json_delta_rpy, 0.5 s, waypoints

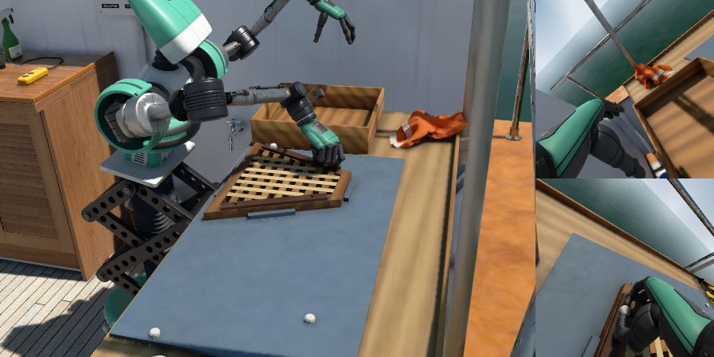R 560 -24 890, 0 0 -100, 93 -37 0, 7, tips 18 31 106, 18 61 108, 7 44 68, -10 40 60, -21 40 54. L 462 473 1101, 0 0 -100, -100 0 0, 96, tips 15 12 123, 21 -106 124, 4 -106 125, -12 -107 122, -28 -104 102. Base. Camera 923 -1483 1677, -31 82 -48, 95 32 -6

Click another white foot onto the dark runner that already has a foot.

{"right": {"position": {"x": 0.4, "y": 0.0, "z": 4.6}, "grip": 0.03, "thumb": {"thumb_x": 0.0, "thumb_y": 0.9, "thumb_z": -1.0}, "index": {"index_x": 0.0, "index_y": -4.0, "index_z": -2.0}, "middle": {"middle_x": 0.0, "middle_y": 0.0, "middle_z": 0.3}, "ring": {"ring_x": -1.0, "ring_y": 1.5, "ring_z": 0.6}, "little": {"little_x": -0.1, "little_y": 0.7, "little_z": 0.5}}, "left": {"position": {"x": 0.1, "y": -0.1, "z": -0.1}}}
